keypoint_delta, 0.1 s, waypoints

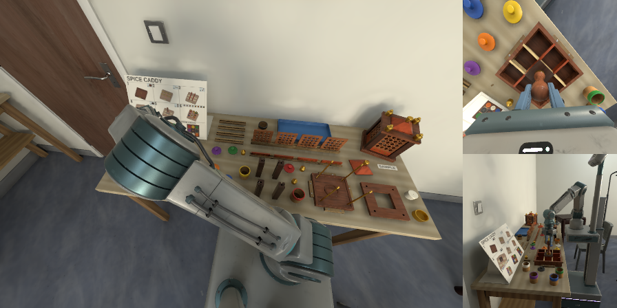R -273 598 386, -1 100 -1, -75 -1 -66, 32. Base. Head 9 56. Camera 738, 0 83 56, 100 0 0

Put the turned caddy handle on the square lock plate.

R499502499499500517507501486 B500500500 E499500
